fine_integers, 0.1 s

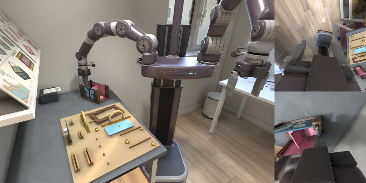R -144 -652 107, 0 0 -100, -54 -84 0, 3. L 425 163 325, 0 0 -100, 0 -100 0, 94. Base. Camera 923 -259 578, -89 2 -45, 1 100 1
-14354,-65246,10698,-30090,8889,-3,277,42515,16324,32519,-31407,1,12,9400,0,0,0

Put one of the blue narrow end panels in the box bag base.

-14393,-65269,10206,-30102,8890,0,0,42520,16334,32513,-31416,0,16,9400,1,7,3
